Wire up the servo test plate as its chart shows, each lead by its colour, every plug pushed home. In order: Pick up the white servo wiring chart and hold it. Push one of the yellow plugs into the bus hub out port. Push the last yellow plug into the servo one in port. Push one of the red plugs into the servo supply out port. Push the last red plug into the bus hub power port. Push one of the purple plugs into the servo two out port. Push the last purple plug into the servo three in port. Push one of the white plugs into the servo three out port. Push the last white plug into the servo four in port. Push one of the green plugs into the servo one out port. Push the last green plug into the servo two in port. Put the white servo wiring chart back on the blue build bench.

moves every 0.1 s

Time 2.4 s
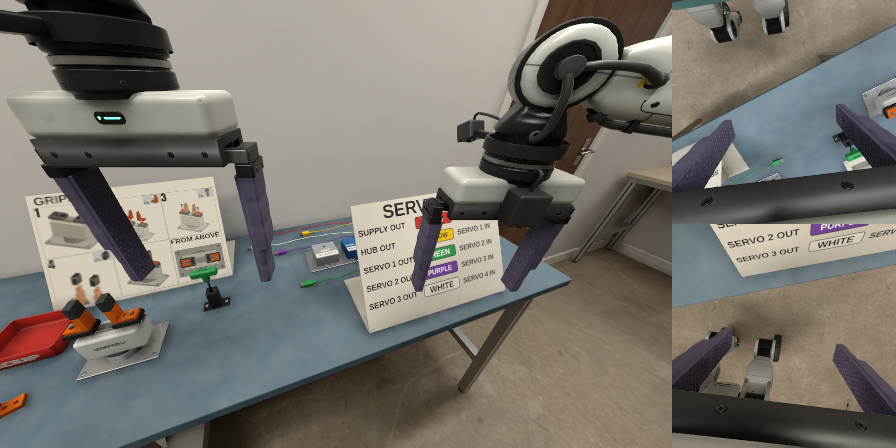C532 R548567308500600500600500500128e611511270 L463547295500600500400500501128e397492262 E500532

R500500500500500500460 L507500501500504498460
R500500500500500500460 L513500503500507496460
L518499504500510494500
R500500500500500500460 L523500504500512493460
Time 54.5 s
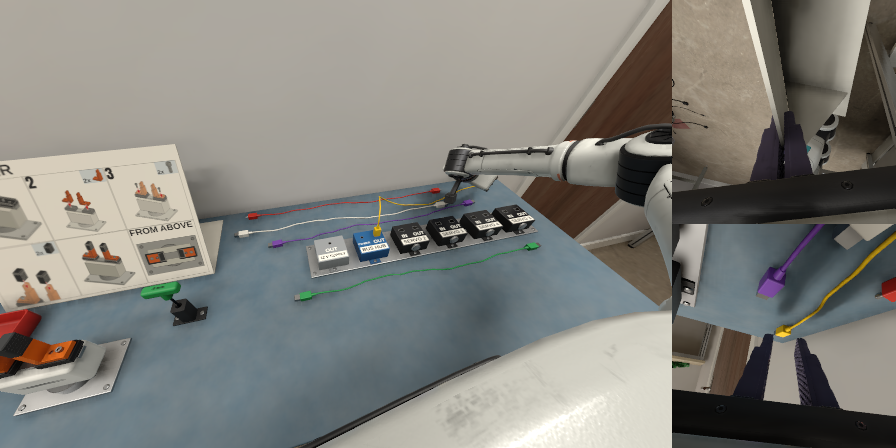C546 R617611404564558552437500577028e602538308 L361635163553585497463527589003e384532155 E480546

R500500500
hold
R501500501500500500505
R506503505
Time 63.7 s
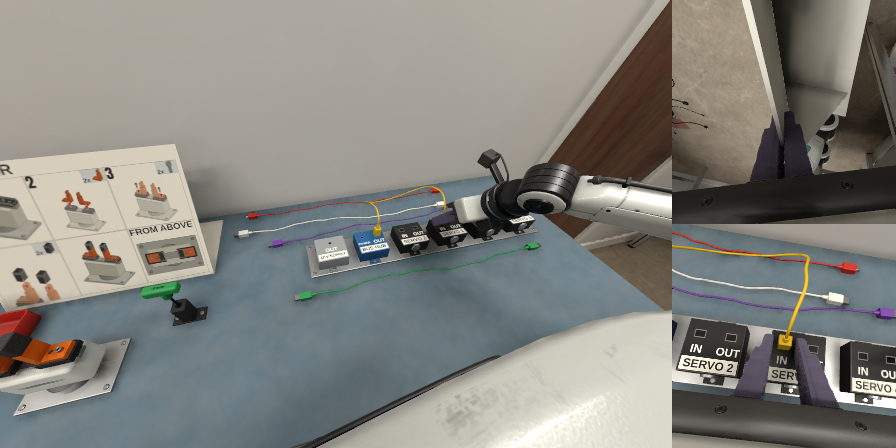C546 R570607355487582556597499523028e633541266 L361634163553585497463527589003e384532155 E480546

R501493495
R500488492500501501500
R498483490499502502500
R495479489497504503500
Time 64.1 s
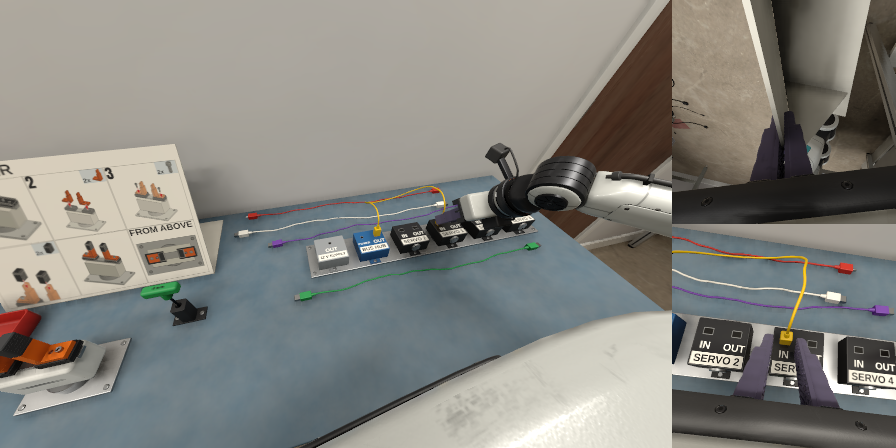C546 R570602352487582556598501522028e634542262 L361634163553585497463527589003e384532155 E480546

R490478490495506504500
R483480493493508506500
R478482495491510508500
R474484497490512509500
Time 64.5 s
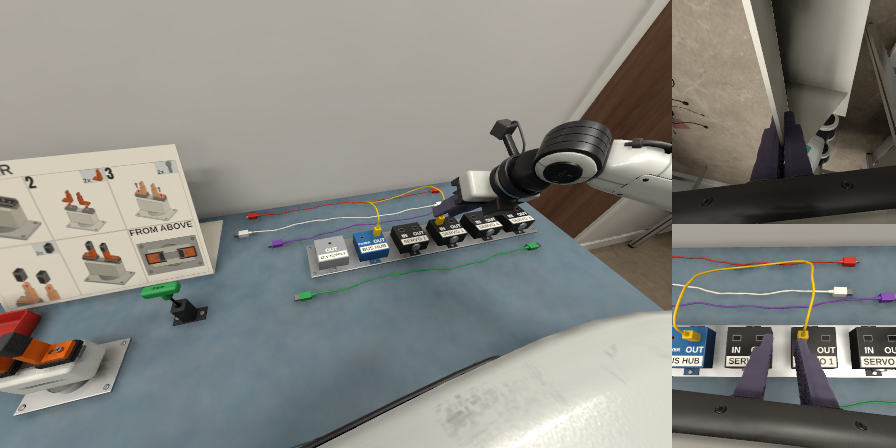C546 R564594348486585551599510511028e632540269 L361634163553585497463527589003e384532155 E480546

R472485498490513510500
R471487499490512510500
R470488499490512510500
R469488499491512510500e484485525
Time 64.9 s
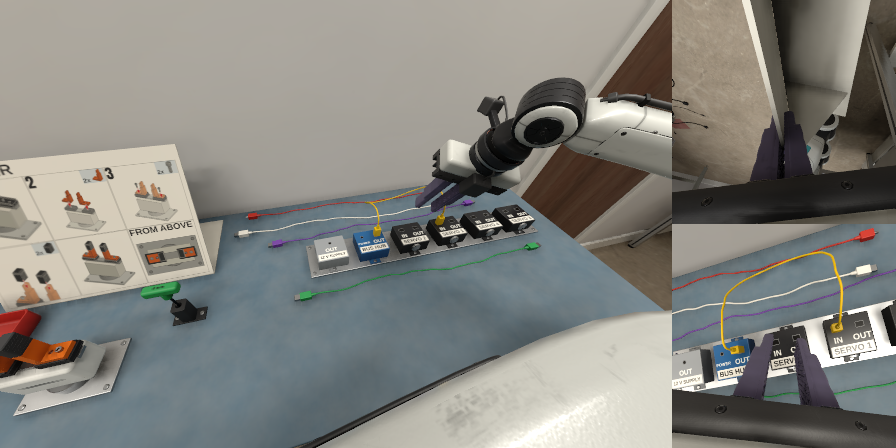C546 R550587347481590539596526487028e626535282 L361634163553585497463527589003e384532155 E480546

R469490499491513510500e484483523
R468492500490513510500e483486523
R467494500490512510500
R466497500490512510500
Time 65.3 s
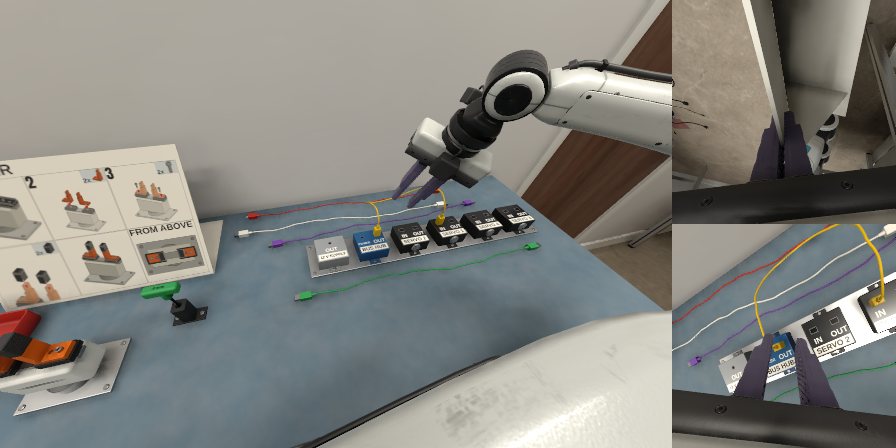C546 R536583347474592530586536464028e619528292 L361634163553585497463527589003e384532155 E480546

R465498501491512510500
R465499501491512510500
R465500502490512510500
R465500503490512510500
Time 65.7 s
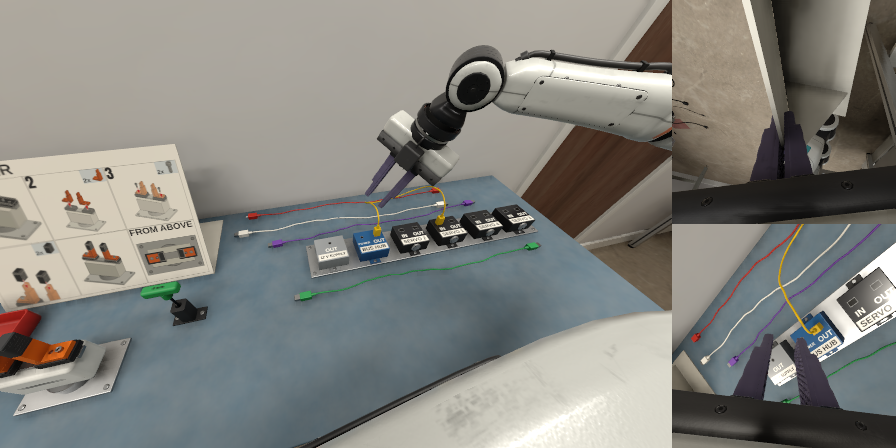C546 R520583348466592521571540443028e610526301 L361634163553585497463527589003e384532155 E480546

R464500504491512510500e481494515
R463500505491513510500
R463500506491513510500
R464501506491512510500
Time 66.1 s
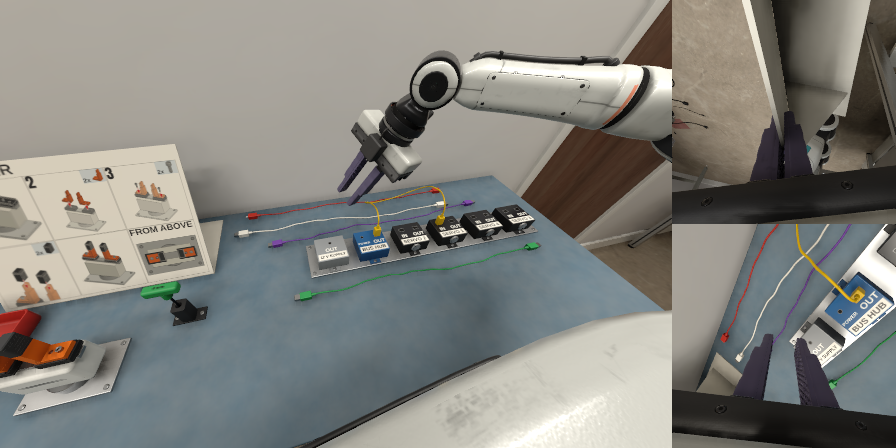C546 R503583350456589515552539424028e601524308 L361634163553585497463527589003e384532155 E480546

R464501507491512510500
R463503509490512510500
R463505510490513510500
R463508511491513510500e479505511
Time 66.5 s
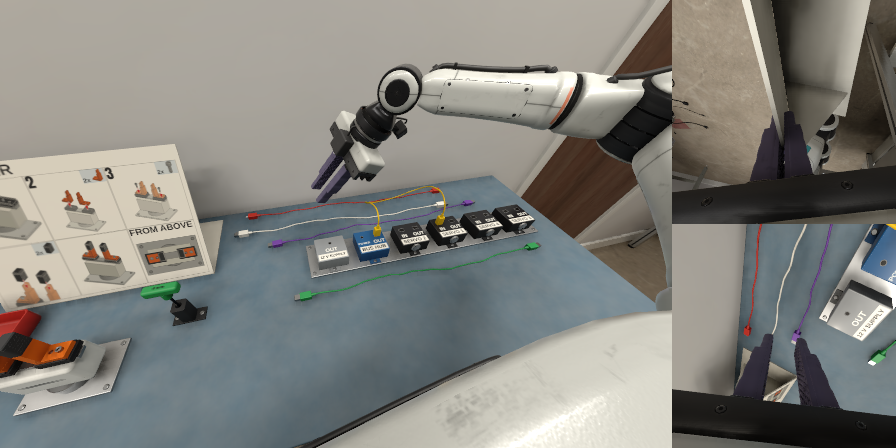C546 R487584353446584511531532410028e591526314 L361634163553585497463527589003e384532155 E480546

R464510511491512511500e480508510
R465512513491512510500e478510510
R465514514491513510500
R465519514491513510500
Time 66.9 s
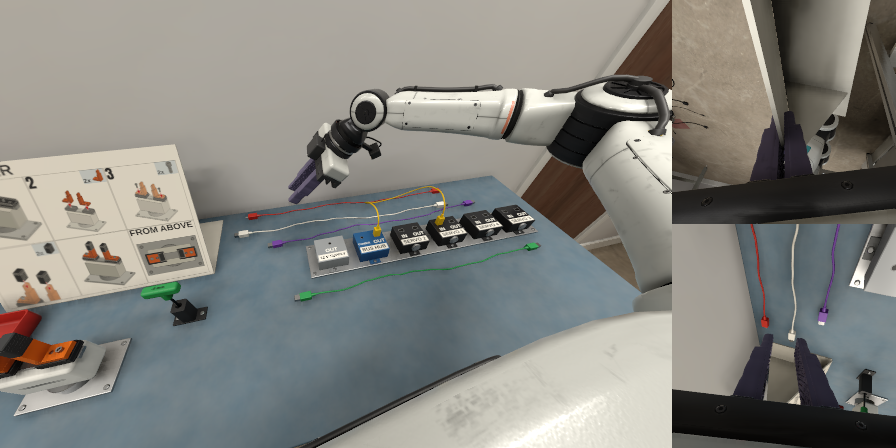C546 R471590359436576511509521403028e581531318 L361635163553585497463527589003e384532155 E480546

R466524515492512510500
R468528516492512509500
R471531516492512509500
R476529513494510508500
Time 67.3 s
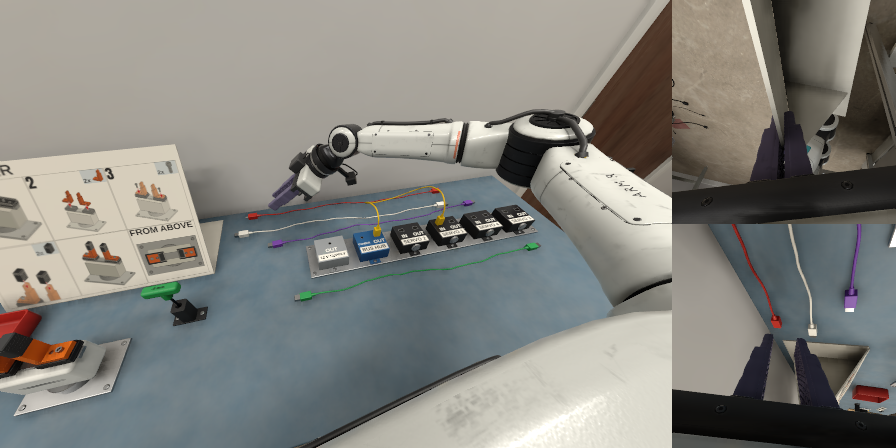C546 R456601365428569513488507401028e569541321 L361635163553585497463527589003e384532155 E480546

R482525511495507506500
R488517508497505504500
R493511505499503502500
R497505502500502501500
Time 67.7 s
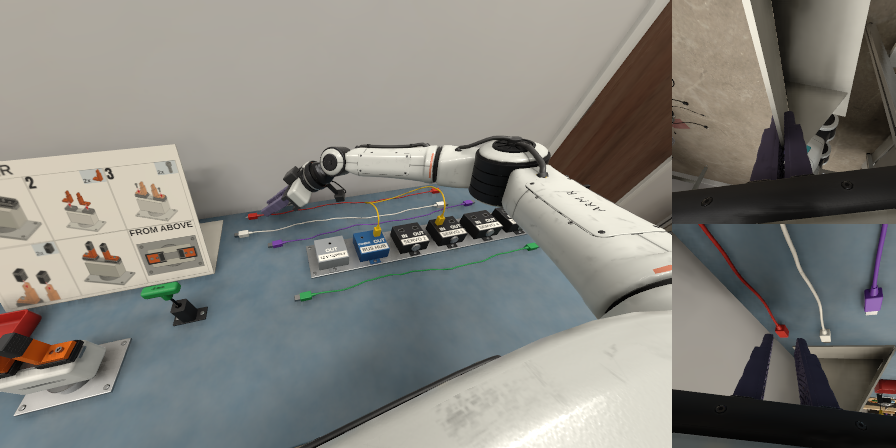C546 R450610369425565515480500402028e563549321 L361635163553585497463527589003e384532155 E480546

hold
R500500500500500500500
hold
hold
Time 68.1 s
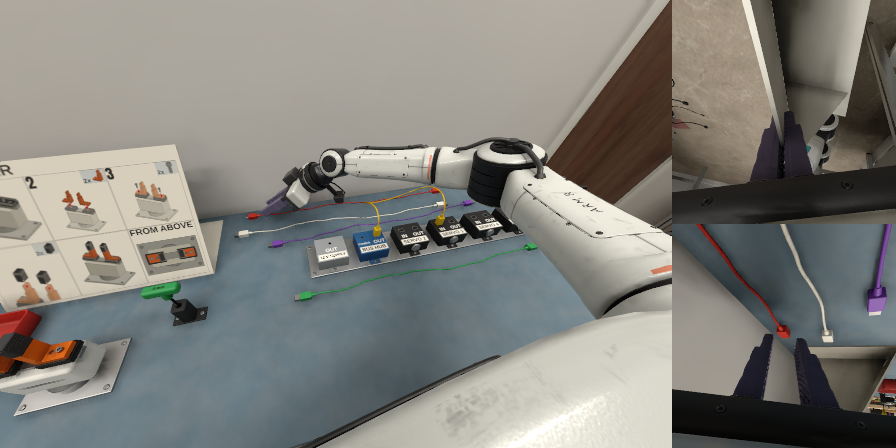C546 R450610369425564515479500402028e563549321 L361635163553585497463527589003e384532155 E480546

R493504501500500500505
R484508503
R478513504
R476515504
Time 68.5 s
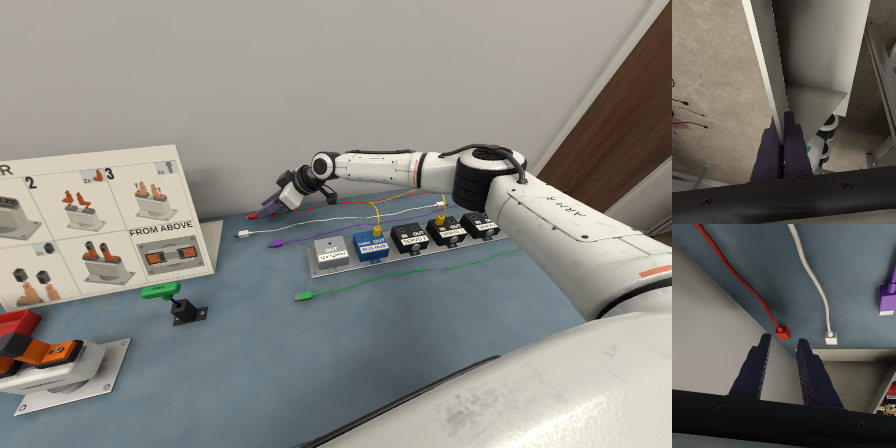C546 R443613370425564515480499402033e556552321 L361635163553585497463527589003e384532155 E480546

R479515504
R484513504
R489510502
R493507502
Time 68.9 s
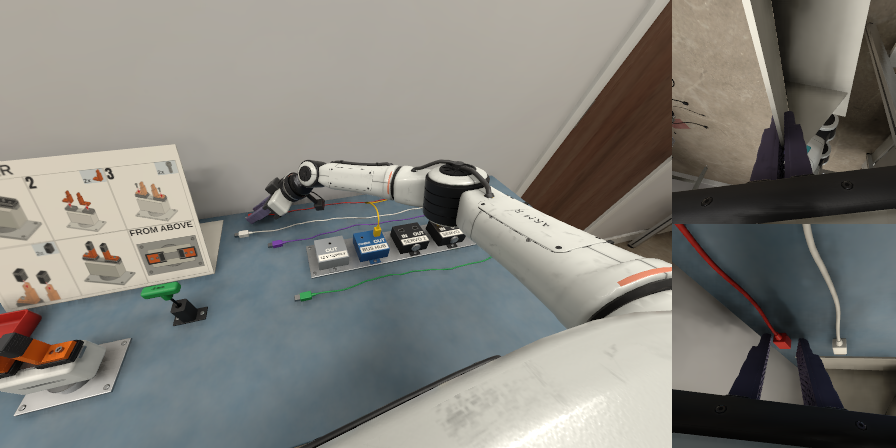C546 R436619371425564515480499402033e546557319 L361635163553585497463527589003e384532155 E480546

R496503501
R499502500
hold
R499502500500500500467
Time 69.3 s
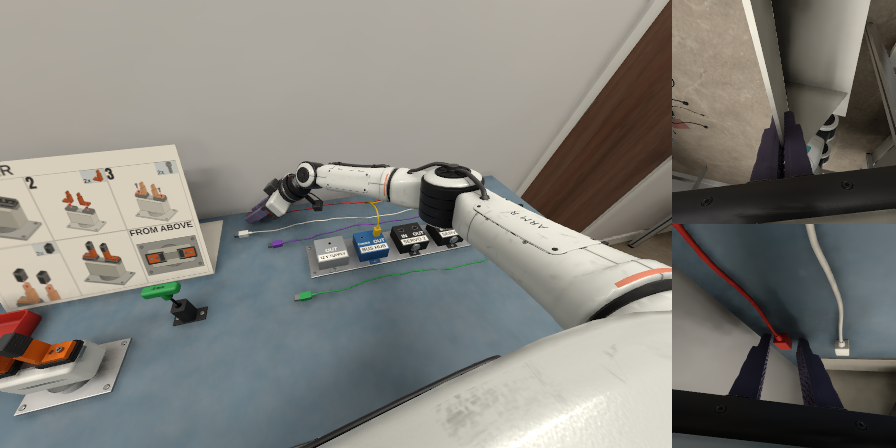C546 R435620372425564516479500402033e544558318 L361635163553585497463527589003e384532155 E480546

hold
hold
hold
hold
hold
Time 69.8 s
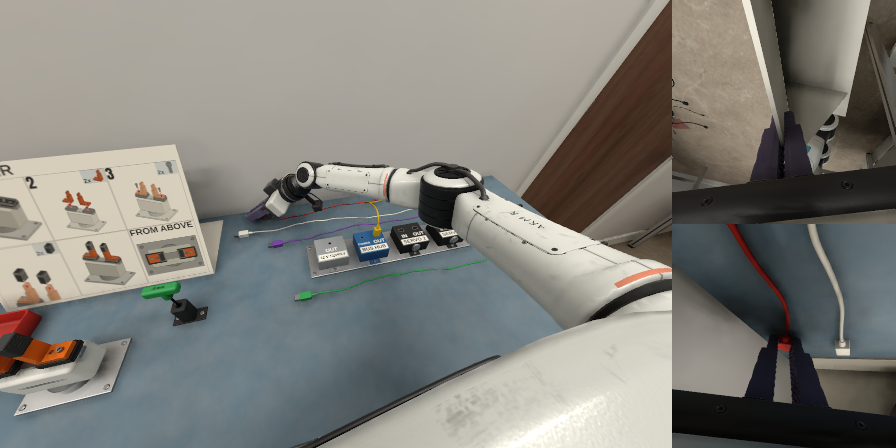C546 R435619372425564516479500402015e544558318 L361635163553585497463527589003e384532155 E480546

hold
hold
R503499499
R506495498e508491504
R511486498500499500500
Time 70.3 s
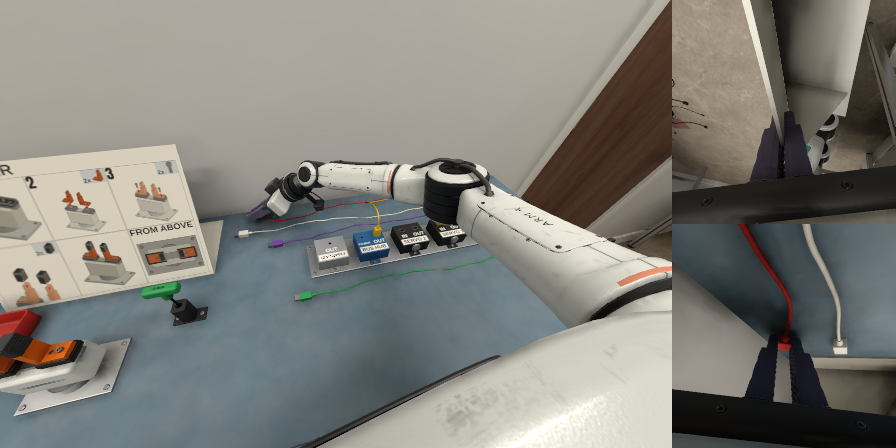C546 R437618371425564516480500402015e546556319 L361635163553585497463527589003e384532155 E480546

R515478496501498499500
R519471492503497497500
R520465487504495495500
R520462484506491493500
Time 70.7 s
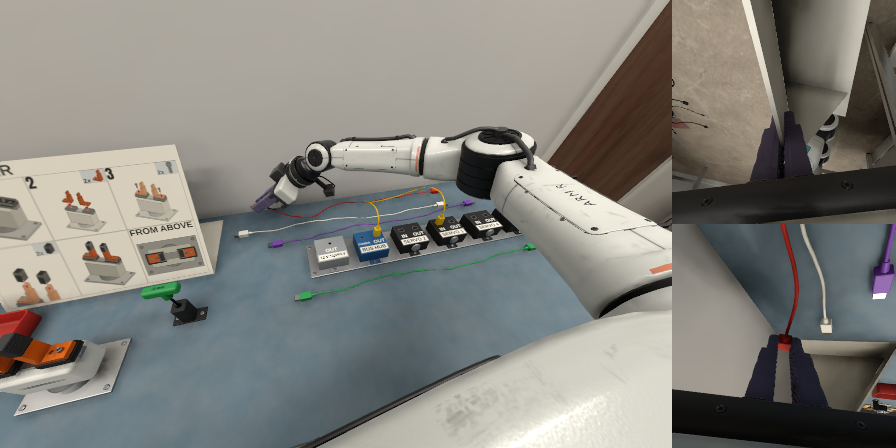C546 R445604367428567515486506401015e557545322 L361635163553585497463527589003e384532155 E480546

R518462482508489492500
R517466481509488491500e515465499
R517471481510488489500e510468498
R517477481510487489500e509475497
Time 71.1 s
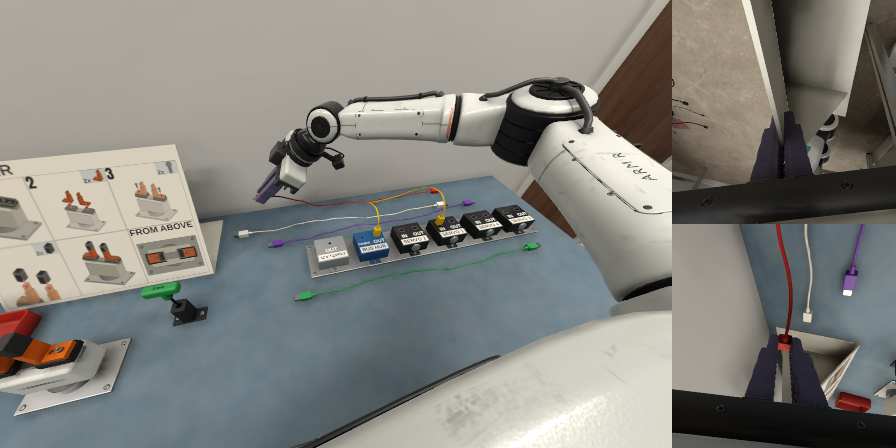C546 R453590359436575514505522403015e565531322 L361635163553585497463527589003e384532155 E480546

R518483483510487489500
R518487484510487490500
R518488485510488490500
R518491486510488490500
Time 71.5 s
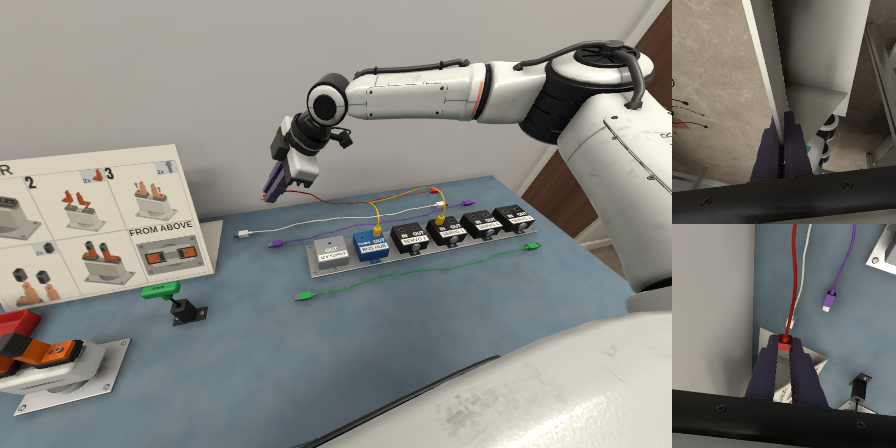C546 R461584352445582515528535410015e569522320 L361634163553585497463527589003e384532155 E480546

R518493487510487489500
R518496488509487489500
R518498489510488490500
R519500490510488490500
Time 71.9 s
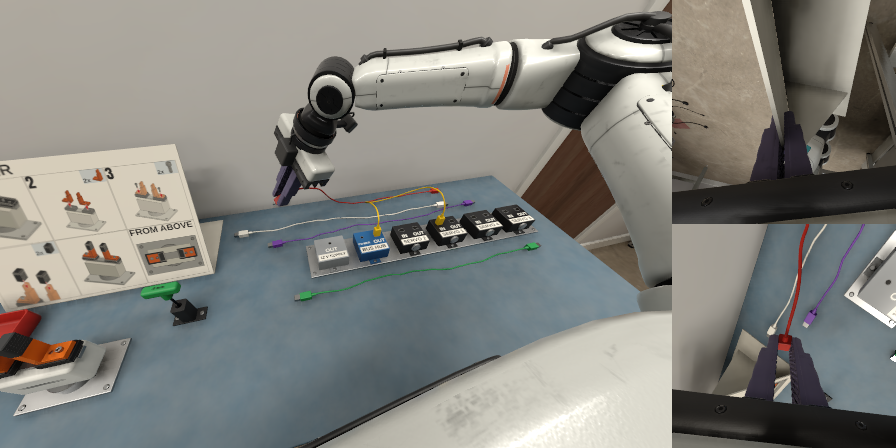C546 R468583347454587518547541422015e572517318 L361635163553585497463527589003e384532155 E480546

R519500491510488489500e504487495
R518500492510488489500e503487495
R517500493510488490500e503489496
R517500494510488490500
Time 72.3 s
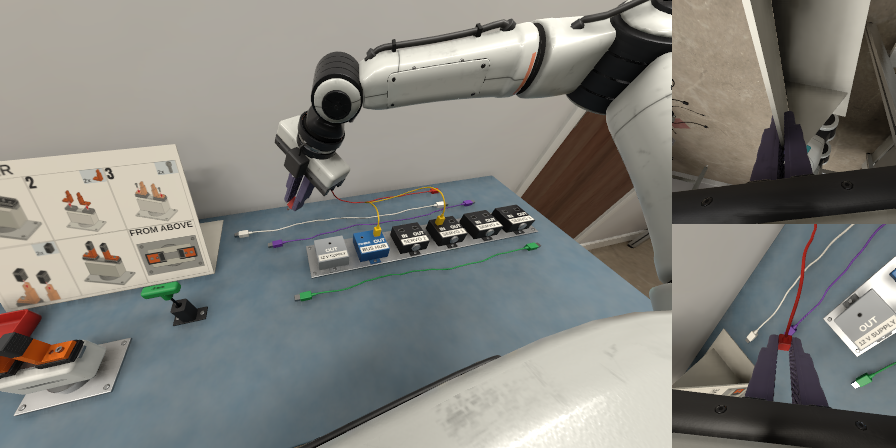C546 R477583343465590526569543442015e574512316 L361635163553585497463527589003e384532155 E480546

R517500494510488490500
R515500495510488490500
R515501496510488489500
R515503496510488489500
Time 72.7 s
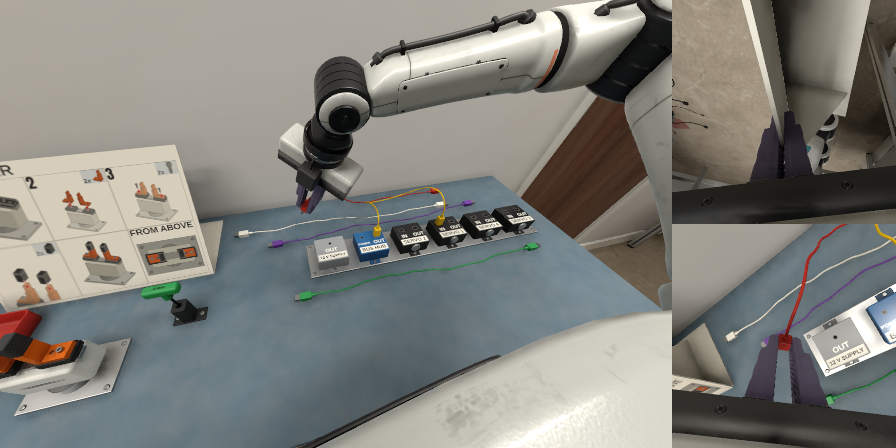C546 R484583341474590534585538464015e575509314 L361635163553585497463527589003e384532155 E480546

R514505496510488490500
R513507497510488490500
R513509497510488490500
R511511497510488490500e496494498
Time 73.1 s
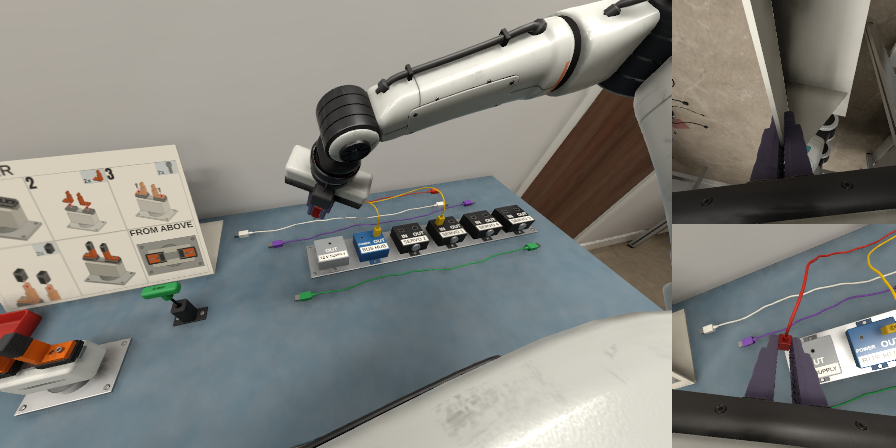C546 R489586340479588543594530484015e575507314 L361635163553585497463527589003e384532155 E480546

R511512497510488490500
R510511497510488489500
R509511497510488490500
R507511497510488490500
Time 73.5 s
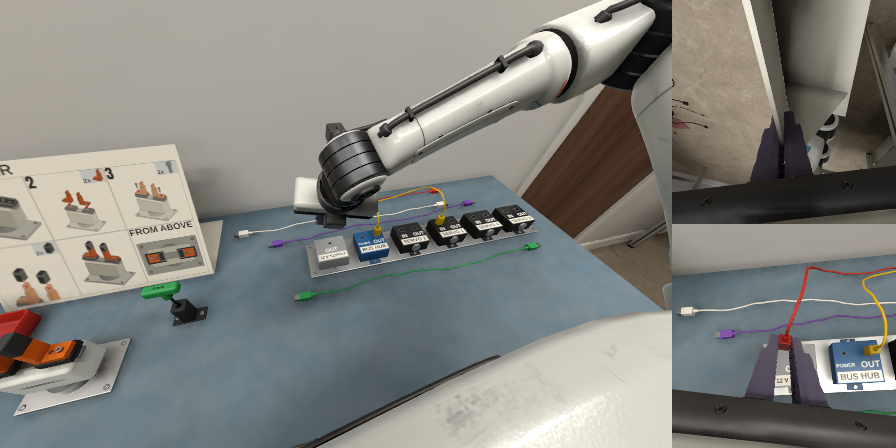C546 R494592338484582554599514508015e573505313 L361635163553585497463527589003e384532155 E480546

R507511497510489491500
R505514498508491492500
R504517499506493494500
R502518499504496496500e489506505
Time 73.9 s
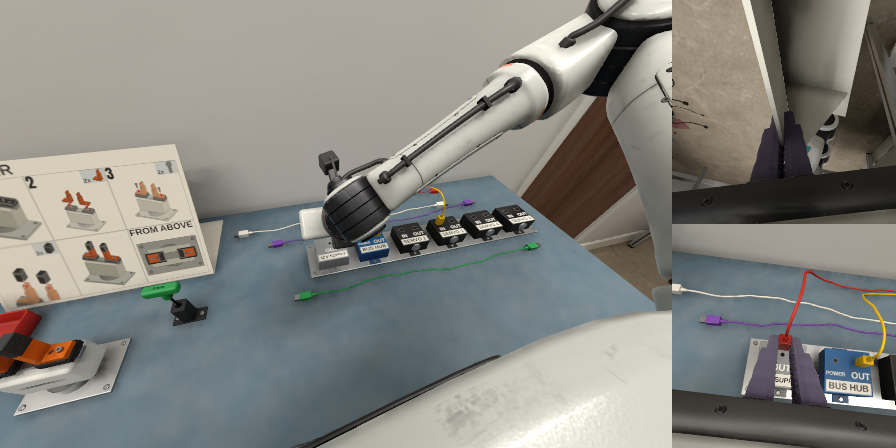C546 R496598337485578561598501522015e568507315 L361635163553585497463527589003e384532155 E480546

R501517499502498498500e490506504
R501512500e495506503
R501508500500499500500e498505502
R500504500
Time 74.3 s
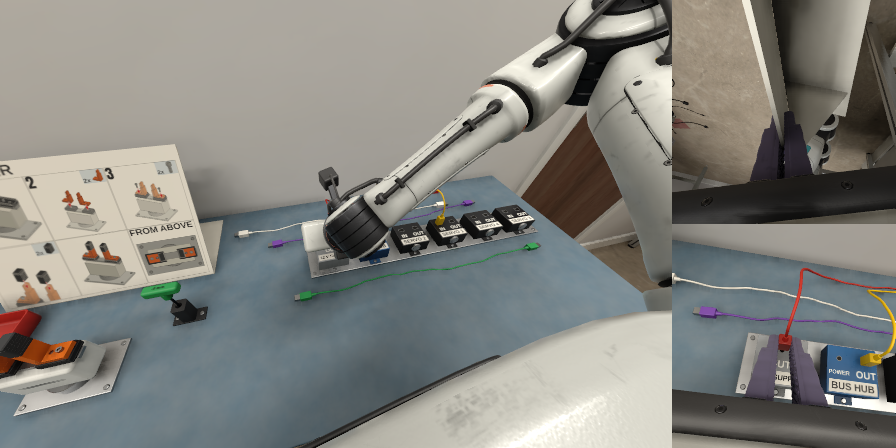C546 R496603337485577562597500524015e565509316 L361635163553585497463527589003e384532155 E480546

hold
hold
hold
R501502500
R501504500
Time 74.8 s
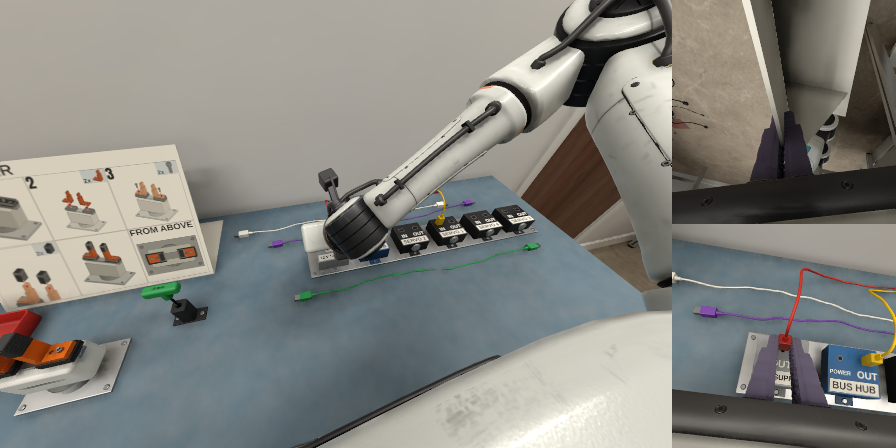C546 R496603337485577562597500524015e565510317 L361635163553585497463527589003e384532155 E480546

R501505500
R501505500
R500505500
R500504500
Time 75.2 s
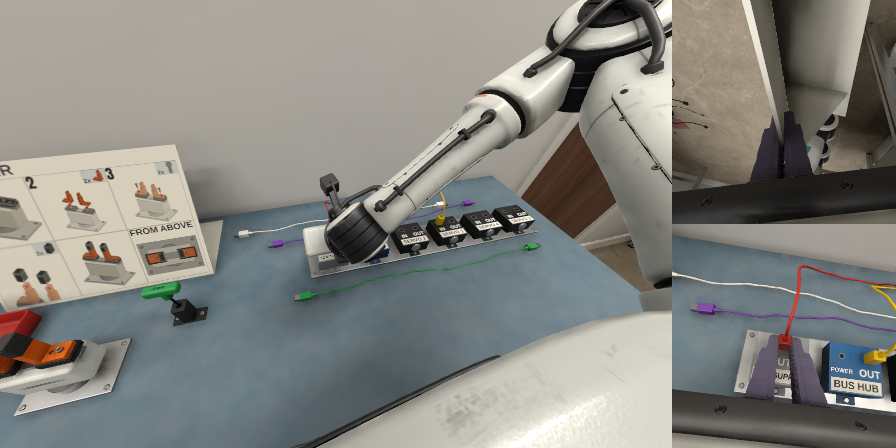C546 R496606337485577562597500524015e564512317 L361635163553585497463527589003e384532155 E480546

R500504500e502510503
R500506499e504514504
R501507499e503512503
R501507499
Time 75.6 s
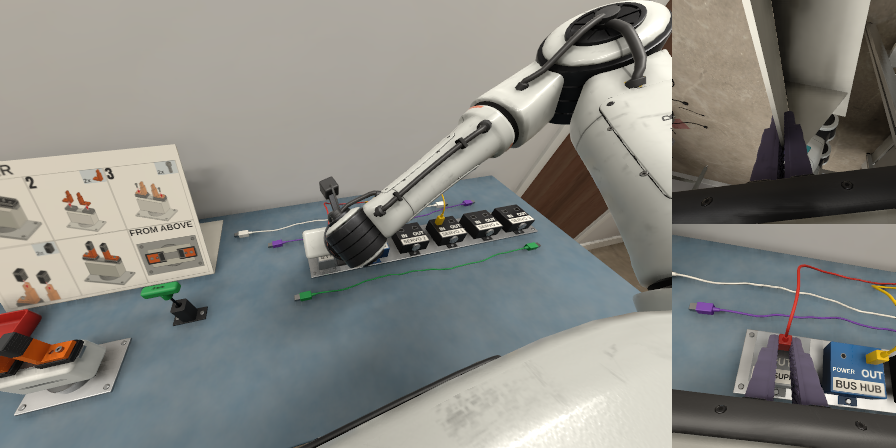C546 R496607338485576563597500524015e565515319 L361635163553585497463527589003e384532155 E480546

R501508499
R501510499
R500512499
R500513500
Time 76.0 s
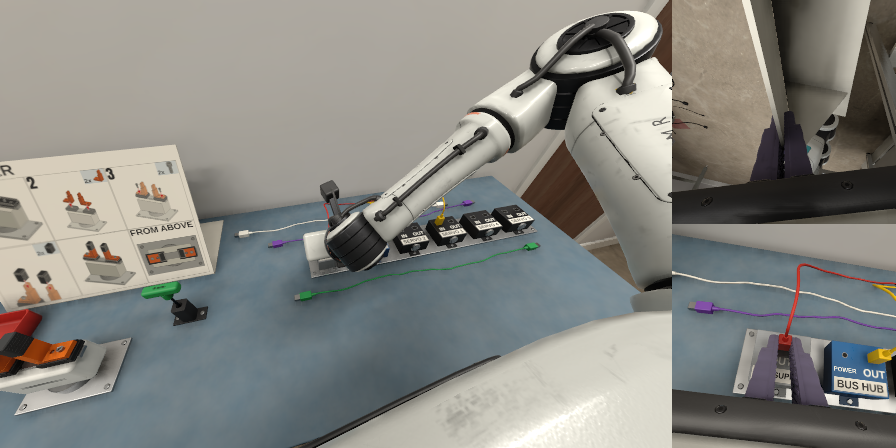C546 R496608338485576564597500524015e565517319 L361635163553585497463527589003e384532155 E480546

R501510499
hold
hold
R501505499498500500500
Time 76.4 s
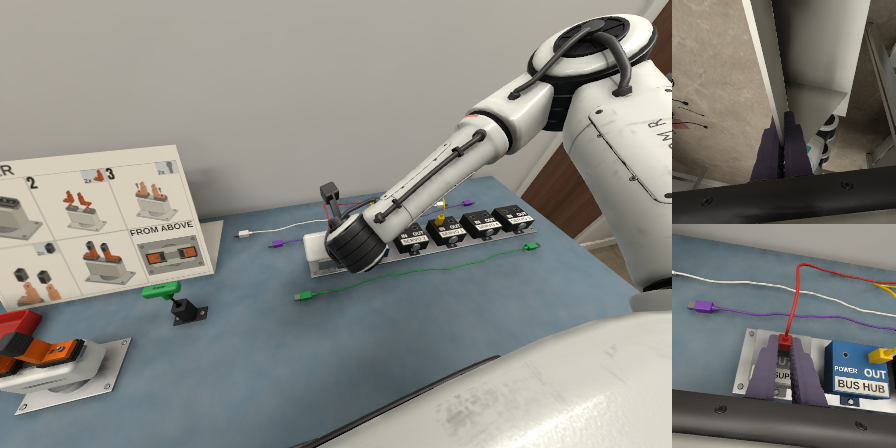C546 R496608338485575564597500524015e565517320 L361635163553585497463527589003e384532155 E480546

R501501499499500500513
R500500499
hold
R500499500
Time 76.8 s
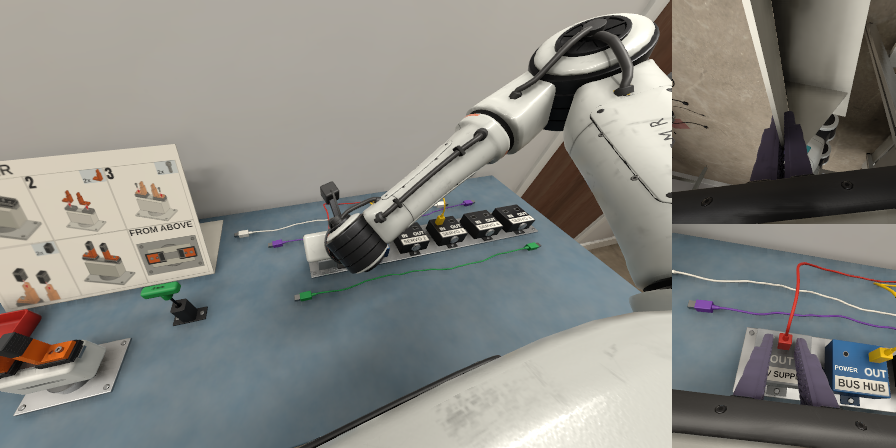C546 R496608337485576564597500524028e565517319 L361635163553585497463527589003e384532155 E480546

hold
R501496497
R502491494
R504486491500499499500
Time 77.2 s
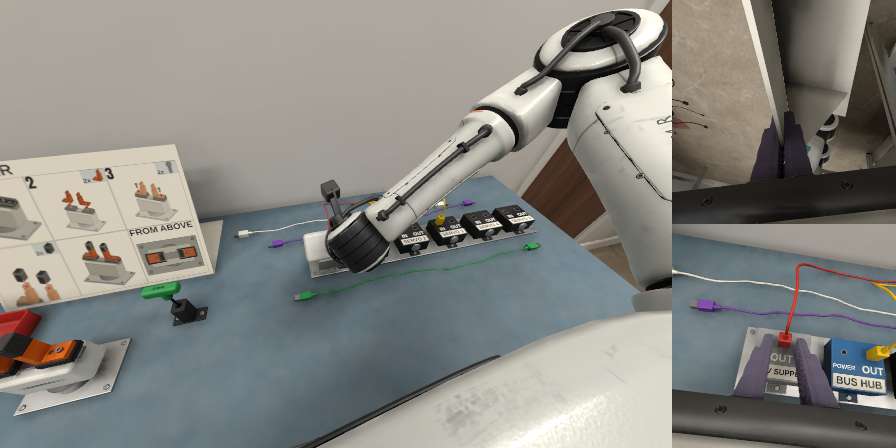C546 R496607336484576563597500524028e566516319 L361635163553585497463527589003e384532155 E480546

R506482490499497497500
R508478491498496494500e509478491
R510477494496494492500e510475487
R512479499495492489500
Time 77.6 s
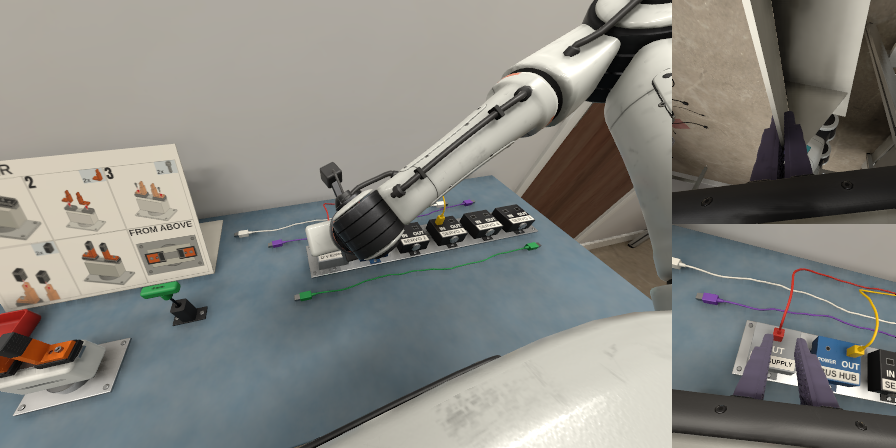C546 R500597332487579560595493530028e570507315 L361634163553585497463527589003e384532155 E480546

R513481505494490487500
R515483508494489486500
R516485508494489486500
R518486509494489486500
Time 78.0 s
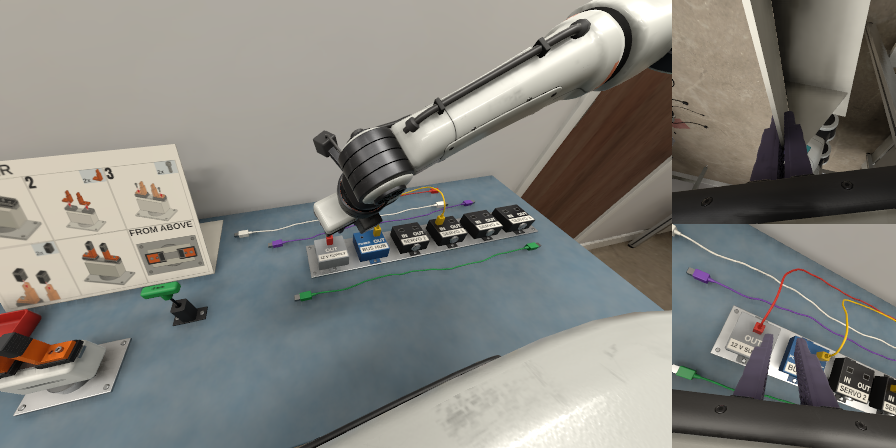C546 R506589335495586551586478546028e578501310 L361634163553585497463527589003e384532155 E480546

R519487510494489486500
R519490510494489485500
R519492510494489485500
R520493511494489486500
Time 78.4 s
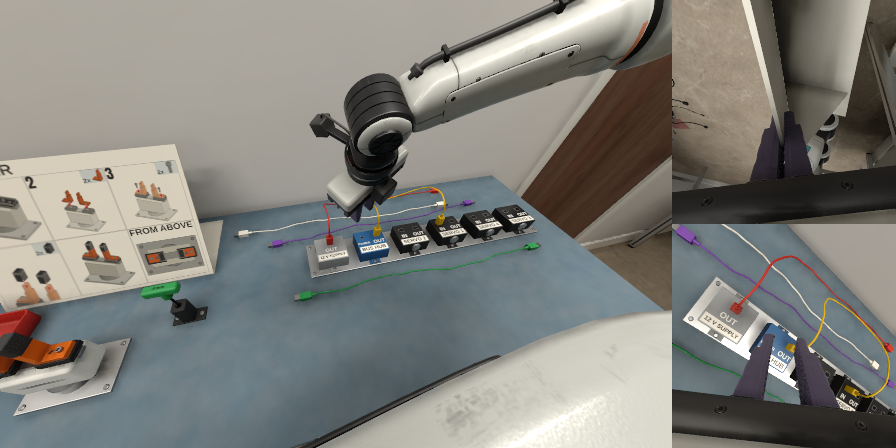C546 R515584339506590542570466563028e582499307 L361635163553585497463527589003e384532155 E480546

R522495513494489486500
R523498513494489485500e497498500
R522500513494489485500e495498501
R522500514494489486500e497503503
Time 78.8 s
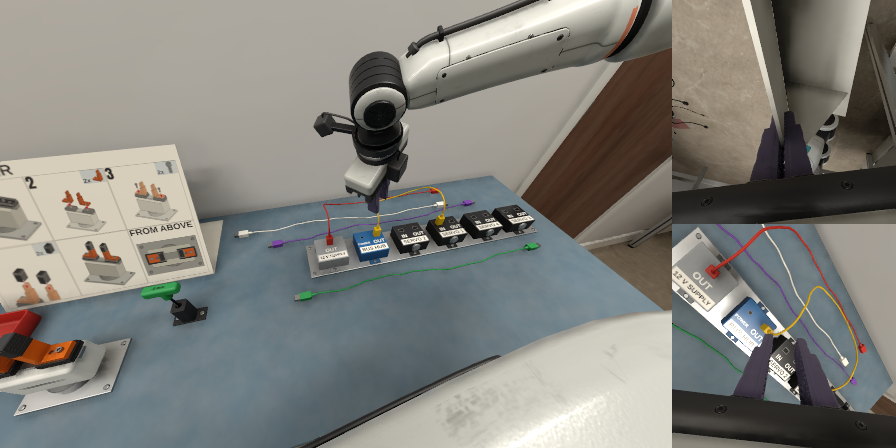C546 R524583345519591536550460577028e582499307 L361635163553585497463527589003e384532155 E480546

R523500515494489486500e500511506
R523500517495489486500e498511507
R522500518495489485500e495505505
R523500518494489485500e493503504
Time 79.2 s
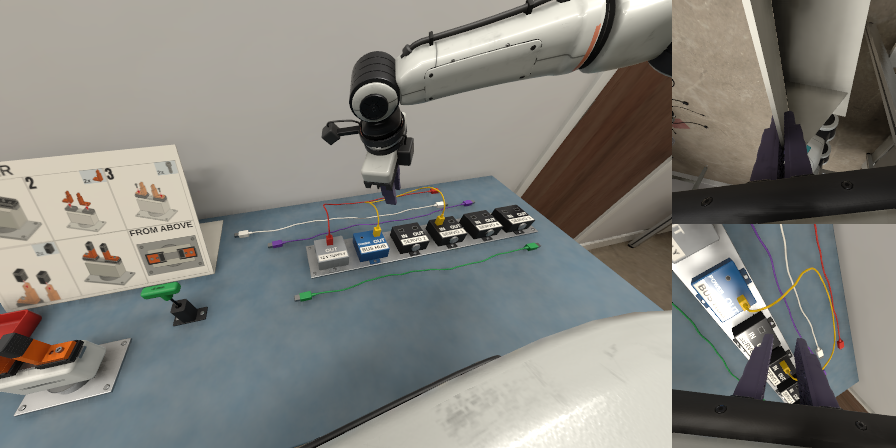C546 R534583352533589532527459587028e581502310 L361635163553585497463527589003e384532155 E480546

R523501519494489486500e493502503
R522502521495489486500e493505505
R521503521495489486500e495513508
R521506522494489486500e494514508
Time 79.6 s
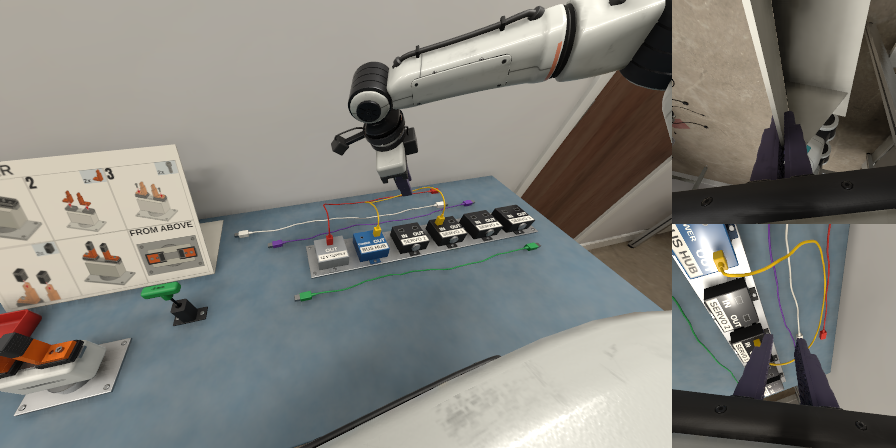C546 R544584361547583530503464593028e579505312 L361635163553585497463527589003e384532155 E480546

R520508524494489486500
R519510525495489486500
R519511525495489486500e491516509
R518511526494488486500e490519510
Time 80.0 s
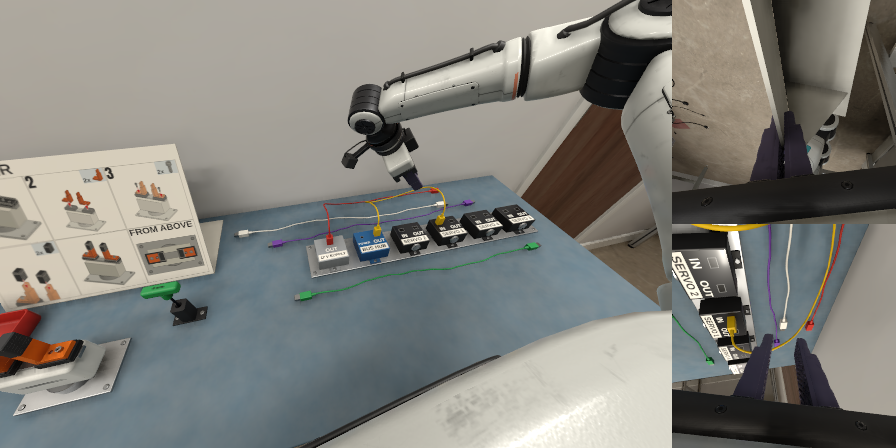C546 R552587371557576531483474595028e574511316 L361634163553585497463527589003e384532155 E480546

R517510527494488486500e491520509
R516507528495489486500e491520508
R514505528495489486500
R511503525496490488500e490513505
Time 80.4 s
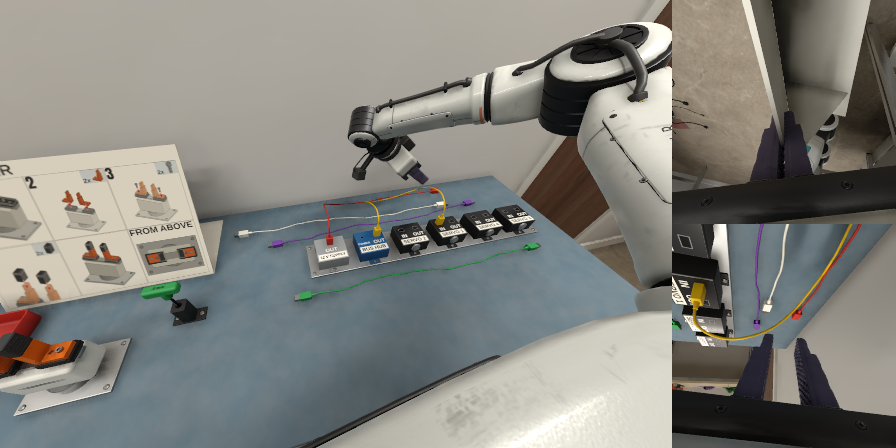C546 R560592384568564535461491592028e570519319 L361635163553585497463527589003e384532155 E480546

R509501521497492491500e495513504
R507500516498494494500e498508502
R504500510498496496500e497504501
R502500505499498497500
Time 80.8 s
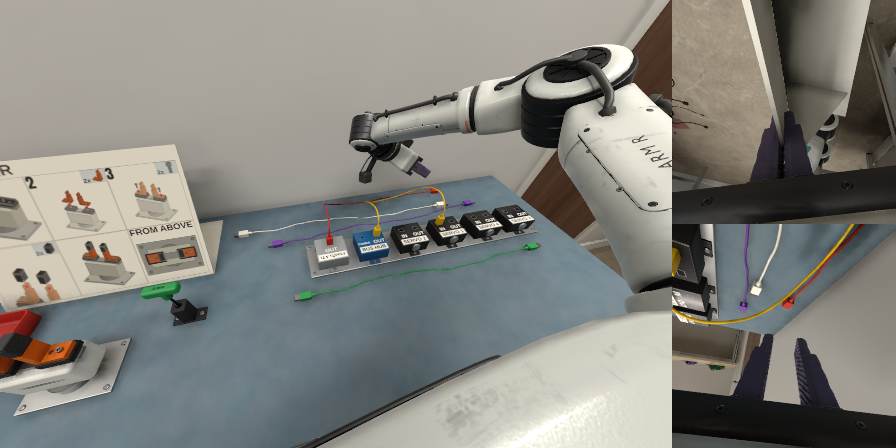C546 R563592391571558539452500588028e568523320 L361635163553585497463527589003e384532155 E480546

R501500502500499499500
R500500500
hold
hold
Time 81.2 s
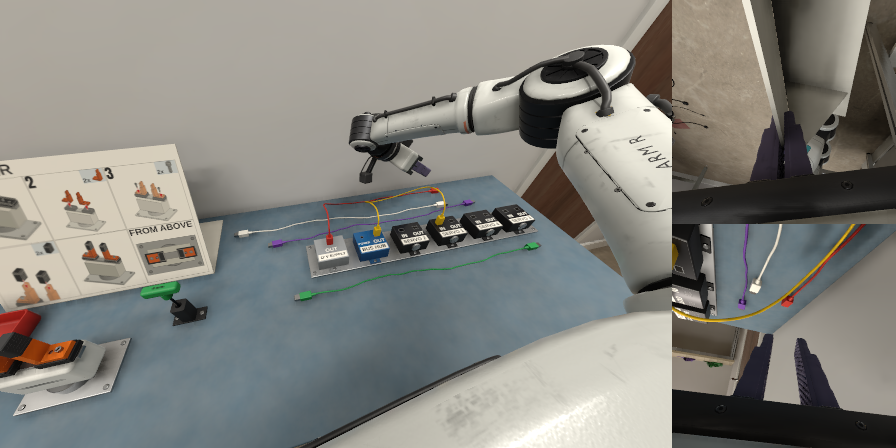C546 R563592392572557540451501587028e567523320 L361634163553585497463527589003e384532155 E480546

hold
R506501503500501500503e505505500
R514502508e509511501
R526505515500502500500
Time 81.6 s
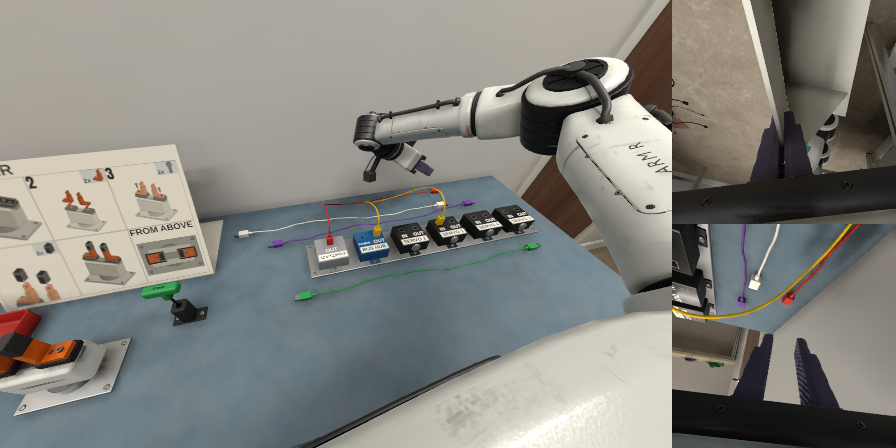C546 R567592394572558538452501588029e569526320 L361635163553585497463527589003e384532155 E480546

R534507520500504500500
R535511520501504500500e507518501
R531517518501502500500
R523527513500501500500
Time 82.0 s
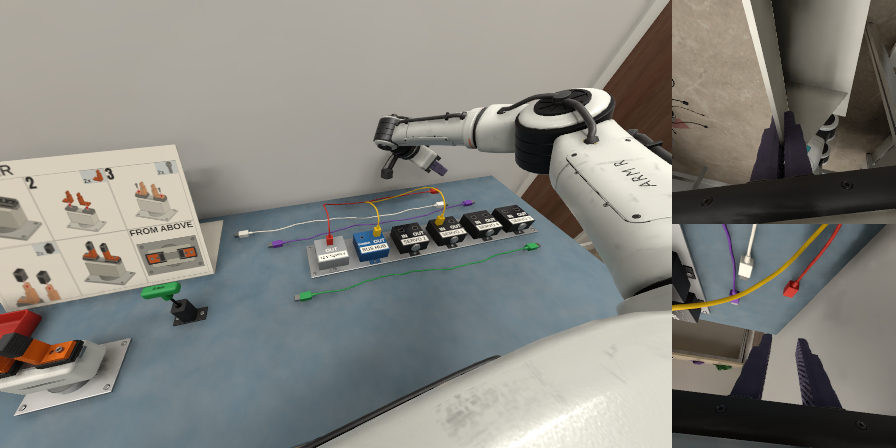C546 R581597402574558535457500590031e572533321 L361635163553585497463527589003e384532155 E480546

R514534507
R507537504
R504535503
R502529501
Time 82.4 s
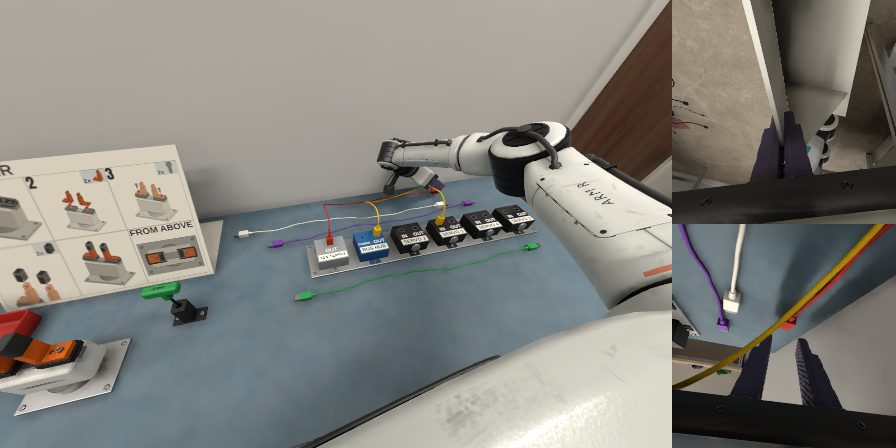C546 R585613404574558534457501590031e569543321 L361635163553585497463527589003e384532155 E480546

R501522500
R500514500
R500508500
hold
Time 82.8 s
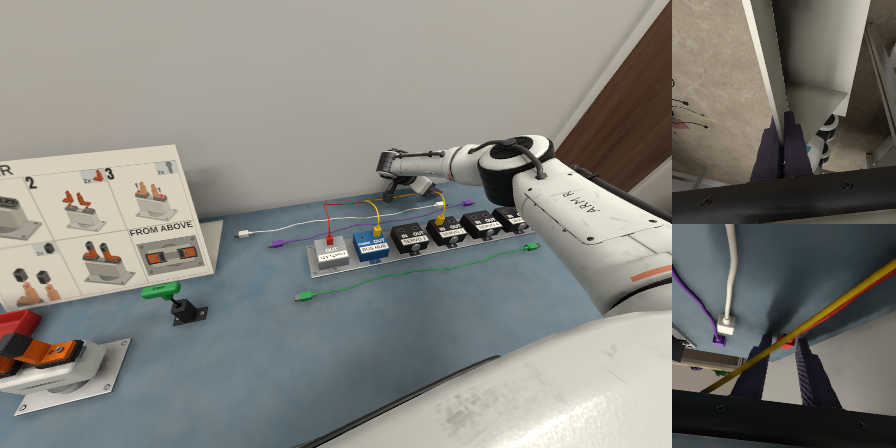C546 R586620404574557535457501590031e567548321 L361635163553585497463527589003e384532155 E480546

hold
R500502500500500500469
hold
hold
hold
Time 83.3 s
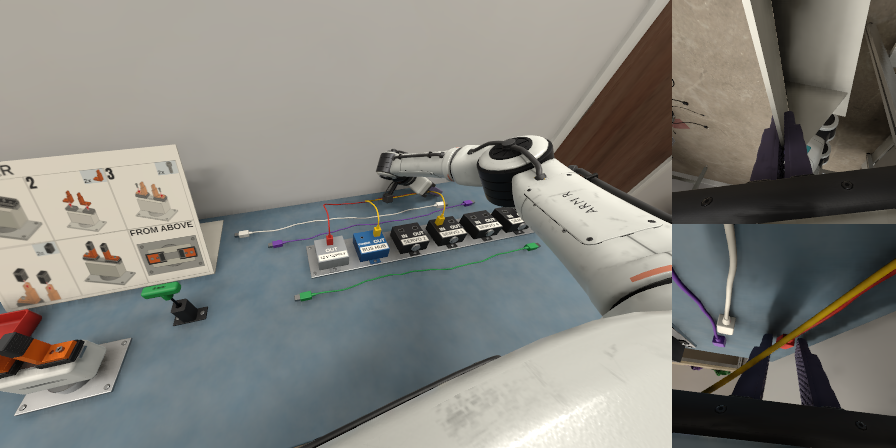C546 R585620404574557535457500590019e567548321 L361635163553585497463527589003e384532155 E480546

hold
hold
hold
hold
R498498498
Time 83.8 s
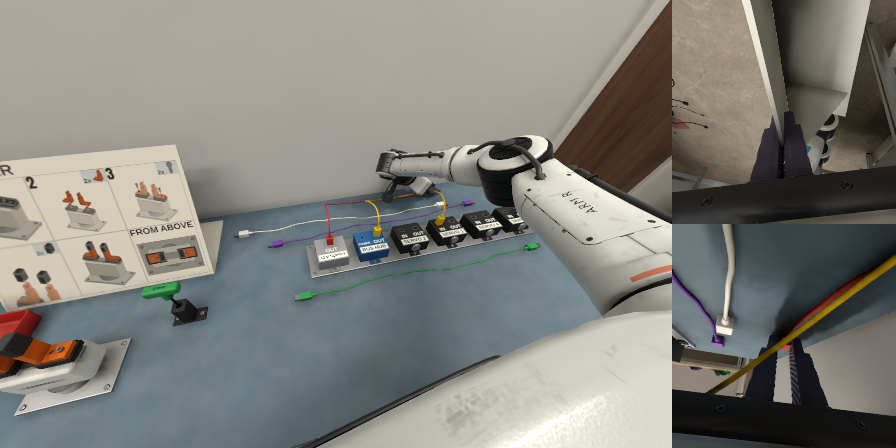C546 R585620404574557535457500590015e567548321 L361635163553585497463527589003e384532155 E480546

R495494496
R490486494500501501500
R486479491501502502500
R483471485502504504500e508475501
